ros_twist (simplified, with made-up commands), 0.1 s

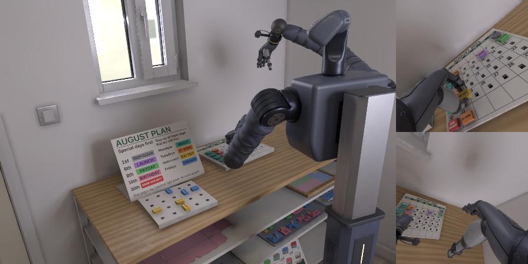R 614 -55 517, 0 0 -100, 100 0 0, 96, tips 15 -12 123, 21 106 124, 4 106 125, -13 107 122, -28 104 102. L 627 115 82, 6 2 -100, -95 -31 -7, 17, tips 15 -30 124, 24 -62 125, 7 -63 125, -10 -43 56, -22 -42 51. Base. Camera -792 725 745, 90 -26 -34, -29 -95 -6

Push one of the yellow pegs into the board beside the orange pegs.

right_twist: {linear: {x: 0.000, y: 0.000, z: 0.000}, angular: {x: 0.00, y: 0.00, z: 0.00}}
right_gripper: {position: 0.096}
right_thumb: {thumb_x: 0.000, thumb_y: 0.000, thumb_z: 0.000}
right_index: {index_x: 0.000, index_y: 0.000, index_z: 0.000}
right_middle: {middle_x: 0.000, middle_y: 0.000, middle_z: 0.000}
right_ring: {ring_x: 0.000, ring_y: 0.000, ring_z: 0.000}
right_little: {little_x: 0.000, little_y: 0.000, little_z: 0.000}
left_twist: {linear: {x: 0.033, y: -0.044, z: -0.021}, angular: {x: 0.00, y: 0.00, z: 0.00}}
left_gripper: {position: 0.002}
left_thumb: {thumb_x: 0.000, thumb_y: 0.000, thumb_z: 0.000}
left_index: {index_x: 0.000, index_y: 0.000, index_z: 0.000}
left_middle: {middle_x: 0.000, middle_y: 0.000, middle_z: 0.000}
left_ring: {ring_x: 0.000, ring_y: 0.000, ring_z: 0.000}
left_little: {little_x: 0.000, little_y: 0.000, little_z: 0.000}
cmd_vel: {linear: {x: 0.000, y: 0.000}, angular: {z: 0.00}}
